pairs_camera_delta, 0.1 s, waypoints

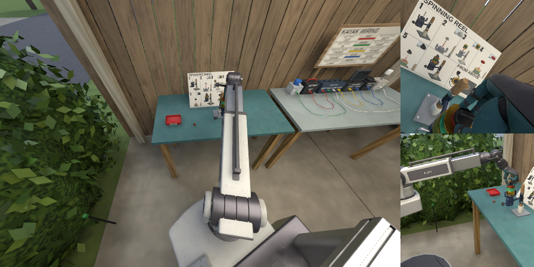R 184 -263 970, -1 64 77, 15 -76 63, 21, tips 15 28 121, 24 66 123, 1 63 122, -8 28 68, -16 30 60. Base. Camera 826, 0 -64 -77

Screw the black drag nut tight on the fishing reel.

position x=+1 y=+0 z=-1 rotation rx=+0.0 ry=+22.0 rz=+25.5 grip=-15 thumb thumb_x=+2 thumb_y=+34 thumb_z=-17 index index_x=-4 index_y=-23 index_z=-7 middle middle_x=+5 middle_y=-16 middle_z=-8 ring ring_x=+0 ring_y=-1 ring_z=-3 little little_x=+0 little_y=+1 little_z=-2 | base forward=+0 left=+0 turn_left=+0.0
